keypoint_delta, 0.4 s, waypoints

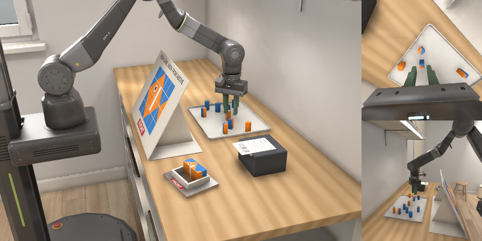R 168 570 1265, 1 100 0, -86 0 50, 26. Base. Camera 650, -1 43 90, 100 3 0

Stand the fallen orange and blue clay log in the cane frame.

R500528500499499499500499500 B500500500
